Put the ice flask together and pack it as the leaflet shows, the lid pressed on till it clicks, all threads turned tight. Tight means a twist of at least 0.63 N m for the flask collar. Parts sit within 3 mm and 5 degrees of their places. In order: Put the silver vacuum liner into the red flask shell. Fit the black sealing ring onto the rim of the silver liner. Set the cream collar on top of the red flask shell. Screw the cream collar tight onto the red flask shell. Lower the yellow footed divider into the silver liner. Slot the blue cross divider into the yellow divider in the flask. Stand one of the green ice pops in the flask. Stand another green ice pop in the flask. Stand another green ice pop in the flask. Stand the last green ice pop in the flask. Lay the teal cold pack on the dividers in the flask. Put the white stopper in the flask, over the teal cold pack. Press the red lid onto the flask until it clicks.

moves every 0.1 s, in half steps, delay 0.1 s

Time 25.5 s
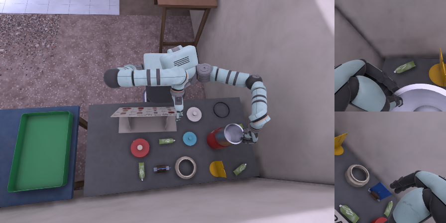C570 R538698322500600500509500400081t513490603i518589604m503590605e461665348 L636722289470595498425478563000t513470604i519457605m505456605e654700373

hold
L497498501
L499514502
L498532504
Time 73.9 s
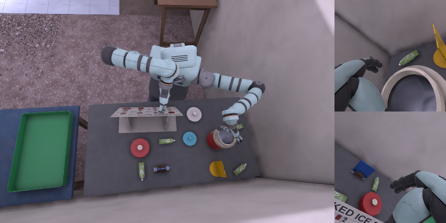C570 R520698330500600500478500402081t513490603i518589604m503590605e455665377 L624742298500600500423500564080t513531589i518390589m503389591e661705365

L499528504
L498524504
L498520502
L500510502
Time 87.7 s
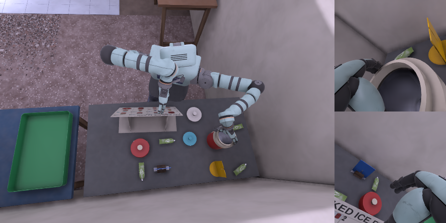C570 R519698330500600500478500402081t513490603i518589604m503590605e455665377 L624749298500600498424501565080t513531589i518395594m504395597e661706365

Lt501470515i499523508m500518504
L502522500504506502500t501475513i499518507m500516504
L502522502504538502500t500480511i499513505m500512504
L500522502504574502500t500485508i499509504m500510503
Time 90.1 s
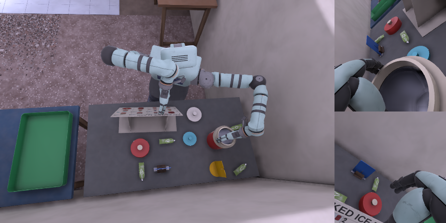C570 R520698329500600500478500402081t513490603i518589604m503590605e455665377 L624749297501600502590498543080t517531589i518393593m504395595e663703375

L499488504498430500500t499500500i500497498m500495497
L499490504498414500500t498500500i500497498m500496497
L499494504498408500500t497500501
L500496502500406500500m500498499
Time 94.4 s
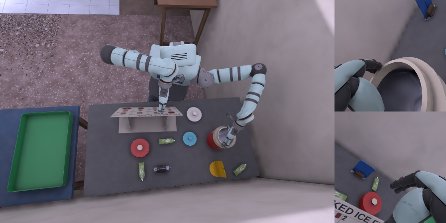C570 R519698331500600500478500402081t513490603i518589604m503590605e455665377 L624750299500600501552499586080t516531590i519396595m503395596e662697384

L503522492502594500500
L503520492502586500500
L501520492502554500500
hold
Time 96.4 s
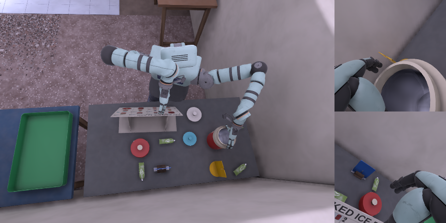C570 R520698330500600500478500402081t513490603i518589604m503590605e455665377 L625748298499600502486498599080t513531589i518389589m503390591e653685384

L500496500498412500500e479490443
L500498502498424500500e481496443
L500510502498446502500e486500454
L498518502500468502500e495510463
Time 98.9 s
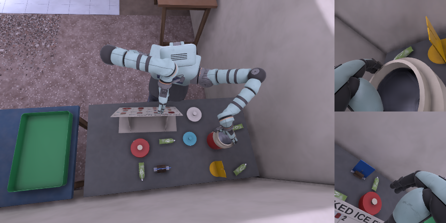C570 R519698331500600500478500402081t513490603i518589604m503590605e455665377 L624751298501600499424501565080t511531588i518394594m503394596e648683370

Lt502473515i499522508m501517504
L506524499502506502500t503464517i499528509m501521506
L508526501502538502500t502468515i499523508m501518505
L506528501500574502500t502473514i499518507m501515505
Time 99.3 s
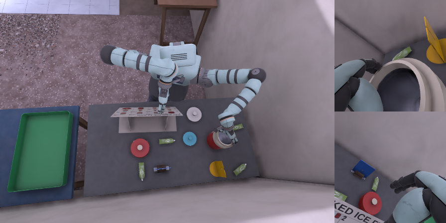C570 R519698330500600500478500402081t513490603i518589604m503590605e455665377 L624750298499600500432500573080t512529591i518400596m503398596e652686373

L504528501502590500500t501478512i499514505m501511504
L506528501502592500500t501482510i499511505m501509504
L506526499502592502500t500487507i499508504m501508504
L506526497500588502500t499492504i499506503m501506503
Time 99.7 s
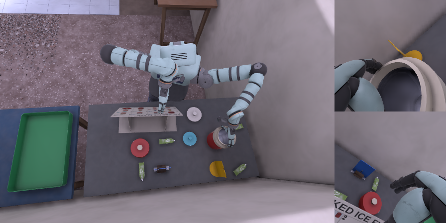C570 R519698331500600500478500402081t513490603i518589604m503590605e455665377 L624750298500600501494499600080t515528593i518397595m502397596e656688384

L507526495500566502500t498496502i500503502m501505503
L505526493500544500500t498497501i500502501m501504503
L505526493502534500500
L505526493502534502500
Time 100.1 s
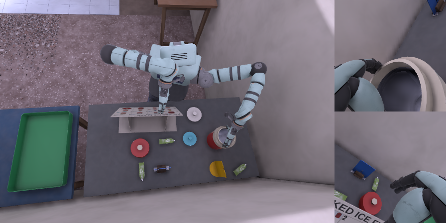C570 R519698331500600500478500402081t513490603i518589604m503590605e455665377 L624751299500600500533500594080t515530590i519396594m503397596e659692386

L505528493502534502500
L505528493502532500500
L503528494502532500500
L503526494504534501500
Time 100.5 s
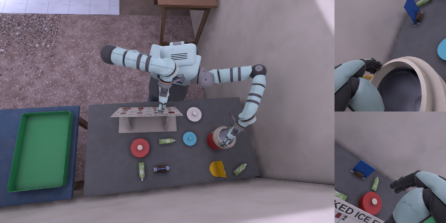C570 R519698331500600500478500402081t513490603i518589604m503590605e455665377 L624751298500600499554500584080t515531590i518396594m502397596e661696384

L503528494504536501500
L503528494502534500500
L501526496502522500500
L499526496
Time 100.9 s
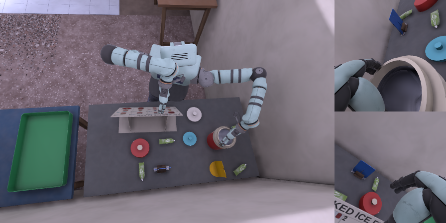C570 R520698331500600500478500402081t513490603i518589604m503590605e455665377 L625751298500600499569501572080t518531589i517395594m500396595e662698382

hold
hold
hold
L501528494
L501530494504506501500
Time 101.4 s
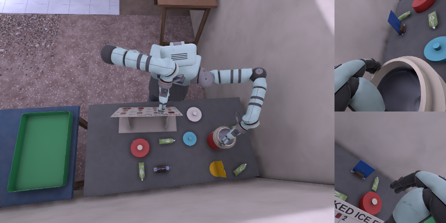C570 R519698331500600500478500402081t513490603i518589604m503590605e455665377 L624751298500600499570501572080t518531589i517395594m502395595e662698382

L501530496504516501500
L501530494502526498500
L501530494502530498500
L499530496504530501500
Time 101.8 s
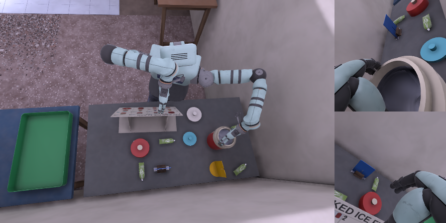C570 R519698331500600500478500402081t513490603i518589604m503590605e455665377 L625751298500600499577500563080t520531589i517395593m497395595e663700380

L499530496504526501500
L501500496500492500500
L501500496500486500500
Lt496496503i500504502m502505502
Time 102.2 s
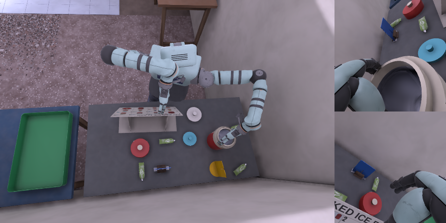C570 R520698330500600500478500402081t513490603i518589604m503590605e455665377 L625751298500600499577500564080t516530590i518395594m502396597e662700380

Lt500495504i498503502m499503502
Lt501495504
Lt501498501i499502501m500502501
L500502498t499500499i501501500m501501500
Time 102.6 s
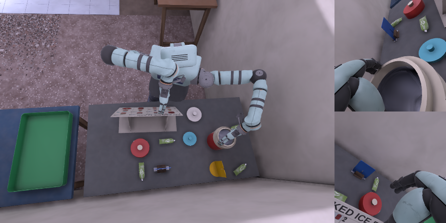C570 R520698330500600500478500402081t513490603i518589604m503590605e455665377 L625751298500600500578500563080t517530591i518395594m501396597e662699381

Lt499501498i501500499m501499499
L498500500t499501499i500499499m501498499
L498492502i500498498m500497498
L498474500
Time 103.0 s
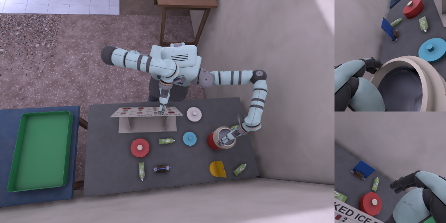C570 R520698330500600500478500402081t513490603i518589604m503590605e455665377 L625750298500600500578500563080t517532589i519394592m502394596e662699381

L498452500t499500500i500498499
L498438502t498500500i499498499m500496496
L498438504i499498499
L498452504t498500500i499498499m501497497
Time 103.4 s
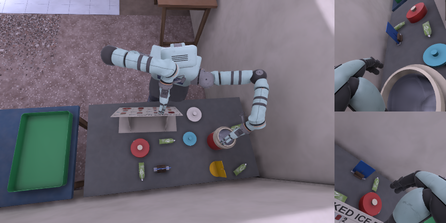C570 R520698330500600500478500402081t513490603i518589604m503590605e455665377 L625738298500600499578500563080t515532589i518392591m502391592e662699381

L500468502t498500500
Li500499499
hold
hold
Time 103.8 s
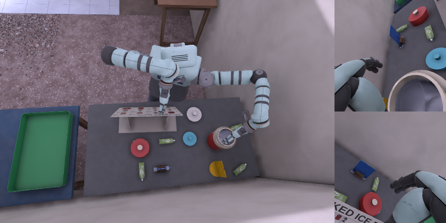C570 R520698330500600500478500402081t513490603i518589604m503590605e455665377 L625735297500600500578501563080t513532589i518390590m503390591e662699381

hold
L498496502i500500501
Lt500496504i500505505m501502502
Lt500489510i501511510m501509508
Lt501484513i502518513m502516512
Lt500483511i502514509m502517512
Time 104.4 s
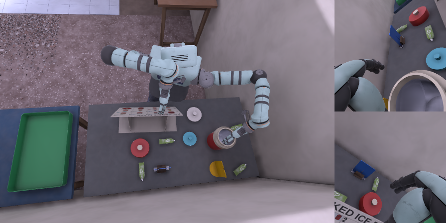C570 R520698330500600500478500402081t513490603i518589604m503590605e455665377 L625735297500600500578501563080t513523597i519399598m504397598e662699381

Li501512506m501514508
Lt499493503
hold
hold
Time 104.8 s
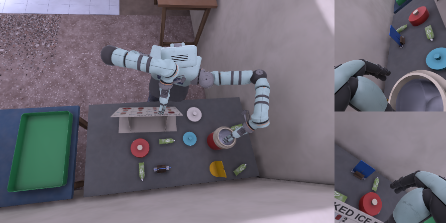C570 R520698330500600500478500402081t513490603i518589604m503590605e455665377 L625735297500600500578501563080t513511603i520410604m505410605e662699381

L498502486500506500500t500495501i500505501m500505500
L498508467500510500500t500490501i500511501m500511500
L496514449500516500500t500485501i500513501m500511500
L496516435500520498500t500487500i500512500m500512500
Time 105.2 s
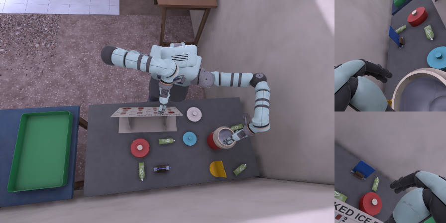C570 R520698330500600500478500402081t513490603i518589604m503590605e455665377 L625737290499600500583501556069t513502604i520420605m505419605e662703372

L496520419500524498500t500488500i500512500m500512500
L497522409498528500500t500488500i500512500m500512500
L496522407498530500500t500486500i500512500m500512500
L495522411498528498500t500487500i500512500m500512500
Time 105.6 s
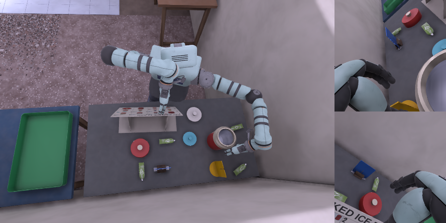C570 R520698330500600500478500402081t513490603i518589604m503590605e454665377 L625742270499600501593501538041t513487605i520435605m505433606e655714347

L496518423498524498500t500490500i500507500m500511500
L496512439498520498500t501490498i500506499m500506498
L495508457496514498500t500501500i500502500m500502500
L496506471498510498500t500499500i500502500m500502500
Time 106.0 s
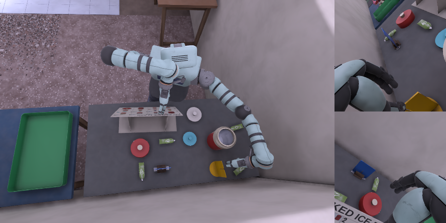C570 R520698330500600500478500402081t513490603i518589604m503590605e454665377 L624746257499600501597501524021t513476604i520443605m505443605e641718331

L498500488t501483494i499509497m500510497
Lt500500501i500501500m500502500
L498496504t501492498i500505499m500504499
Lt499509503i501496502m500496502
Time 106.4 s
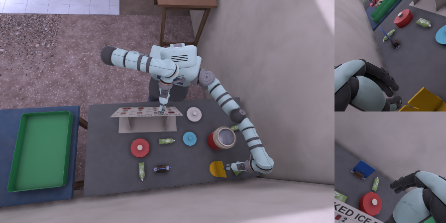C570 R520698330500600500478500402081t513490603i518589604m503590605e455665377 L624747253500600500598500521012t513471603i520447604m505447604e632718325

L497500506
L493512505e502524500
L487528504i500499500e508536503
L485542504t500501500e511542505
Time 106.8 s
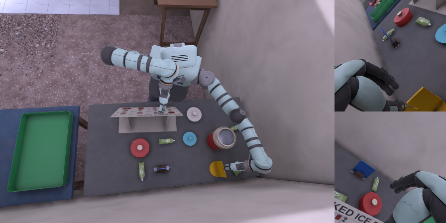C570 R520698330500600500478500402081t513490603i518589604m503590605e455665377 L623751253500600500598500521019t512477605i520444606m505445605e634722325

L485546506e511542505
L489542505
L493536505498500500500
L495530505
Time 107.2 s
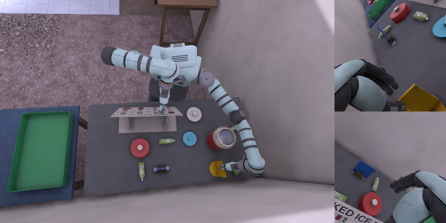C570 R520698330500600500478500402081t513490603i518589604m503590605e455665377 L621761254500600500598500521020t512477605i520445605m505445605e637729327

L498522504
L498512504
hold
hold
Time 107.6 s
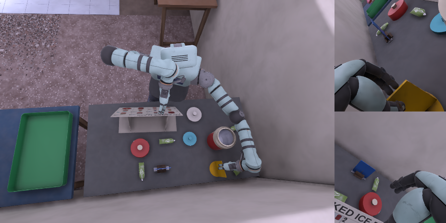C570 R520698330500600500478500402081t513490603i518589604m503590605e455665377 L621765254500600499598500521020t512477605i520445605m505445605e638732328

Lt500496500i500503500m500503500
Lt500494500i500505500m500505500
L498496504i500505500m500505500
Lt500495500i500505500m500505500
Lt500495500i500505500m500505500
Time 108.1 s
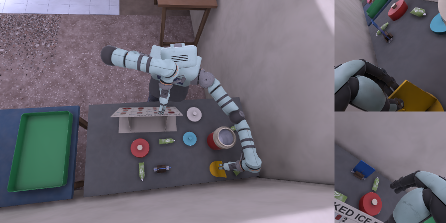C570 R520698330500600500478500402081t513490603i518589604m503590605e455665377 L621765254500600499598500521009t512471605i520450605m505450605e638732328

Lt500495500i500505500m500505500
Lt500495500i500506500m500505500
Lt500495500i500506500m500505500
Lt501492497i499504498m500504498
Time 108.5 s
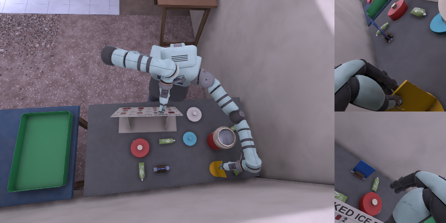C570 R520698330500600500478500402081t513490603i518589604m503590605e455665377 L621764254500600499598500521000t512468605i521455606m505455606e638731328

Lt503476488i497510494m499510493
Lt506464476i495516490m498516488
Lt506463475i495518490m498518488
Li495519490
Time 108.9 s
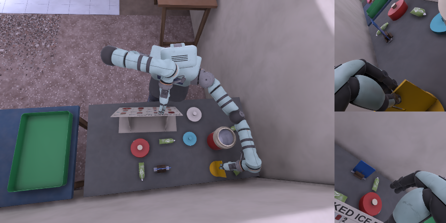C570 R520698330500600500478500402081t513490603i518589604m503590605e455665377 L621765254500600499598500521000t513464604i520455605m506455605e638732328

Lm498519488
hold
hold
L498474504500496500500
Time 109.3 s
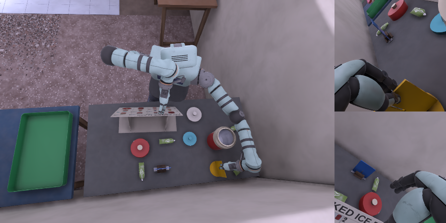C570 R520698330500600500478500402081t513490603i518589604m503590605e455665377 L621765254500600499598500521000t512464604i520455605m505455605e638732328

L498450504498488500500
L497428506496476499500
L499408508494466499500
L497392510494460497500
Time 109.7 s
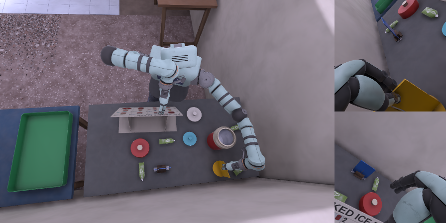C570 R520698330500600500478500402081t513490603i518589604m503590605e455665377 L621750254501600497593500537000t512464603i520455605m505455605e642726331

L497382510494456497500
L497380508494454497500
L497382506494452497500
L495386509495452495500
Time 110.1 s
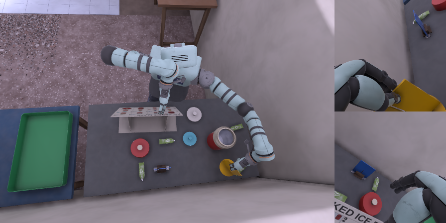C570 R520698330500600500478500402081t513490603i518589604m503590605e455665377 L620724255505600494574500567000t512464603i520455605m505455605e644714335

L495394520495452495500
L495416542495452495500
L492444565497454494500
L489472589497452494500
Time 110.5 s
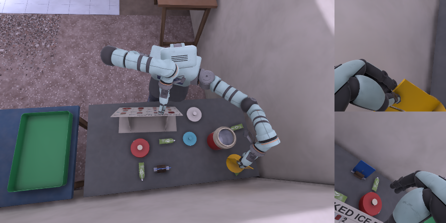C570 R520698330500600500478500402081t513490603i518589604m503590605e455665377 L620707263512599494545500589000t512464603i520455605m505455605e647706341

L487490605497452494500
L488498609499452494500
L489500605501454494500
L489508589502462496500
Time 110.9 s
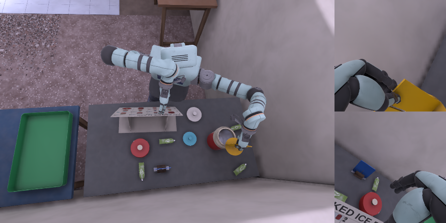C570 R520698330500600500478500402081t513490603i518589604m503590605e455665377 L618706286519598497509502600000t512464603i520455605m505455605e656702355

L489518569502472498500
L494526546504484499500
L497526526504492499500
L497514512
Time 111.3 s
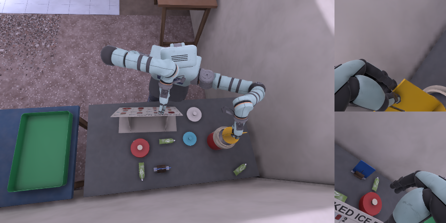C570 R520698330500600500478500402081t513490603i518589604m503590605e455665377 L617712297521598500494501600000t512464603i520455605m505455605e658702361

hold
hold
hold
L497508508490506497500
L495520509483508494500t506466477i495520489
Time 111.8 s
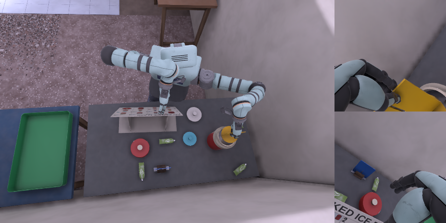C570 R520698330500600500478500402081t513490603i518589604m503590605e455665377 L616712297521598501494500600000t512464603i520455605m505455605e659702361

L497518510486506496500
L497512506
L498512502500500500500
L496512501
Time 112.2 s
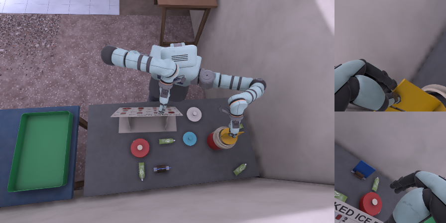C570 R520698330500600500478500402081t513490603i518589604m503590605e455665377 L616717298523597491499509600000t512464603i520455605m505455605e661702368

L492504503
L488498502
L484496502
L486496502
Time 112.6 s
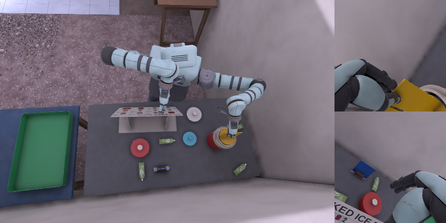C570 R520698330500600500478500402081t513490603i518589604m503590605e455665377 L614719298523597492499509600000t512464603i520455605m505455605e660703366

L498498504499500508500
L512500504500500516500
L520502505500500518500
L520500505498500518500
